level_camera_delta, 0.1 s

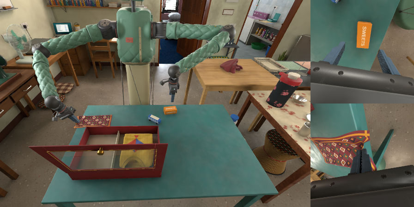R -549 795 751, 49 87 3, -87 49 -4, 2. L 141 652 886, 0 100 0, -5 0 100, 80. Base. Camera 813, 2 63 78, 100 -3 0

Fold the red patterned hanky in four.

R485499498500500494501 L500500500500500500500 B500500500
